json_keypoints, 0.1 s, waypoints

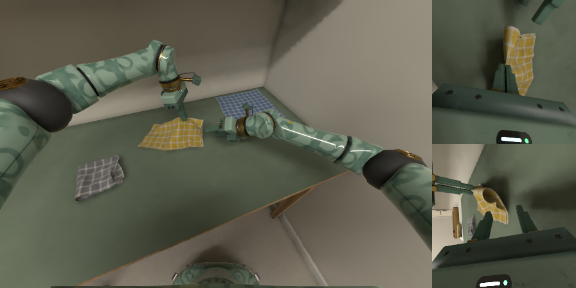R 592 11 849, 35 77 -53, 31 -63 -71, 49. L 639 125 887, -4 -15 -99, -99 16 1, 2. Base. Head 0 50. Camera 193 0 1254, 64 0 -77, 0 -100 0
{"right": {"points": [549.9, -81.5, 912.8, 580.9, 33.0, 873.8, 602.4, -10.5, 824.6]}, "left": {"points": [643.1, 143.1, 1006.1, 627.7, 127.1, 887.6, 649.4, 123.6, 887.3]}, "base": [0.0, 0.0, 0.000], "head": [0.000, 0.874]}

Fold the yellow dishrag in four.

{"right": {"points": [556.1, -81.1, 913.1, 585.8, 33.2, 872.6, 608.9, -10.7, 824.5]}, "left": {"points": [643.3, 143.0, 1006.0, 628.7, 127.0, 887.6, 648.4, 123.6, 887.3]}, "base": [0.0, 0.1, 0.000], "head": [0.005, 0.870]}
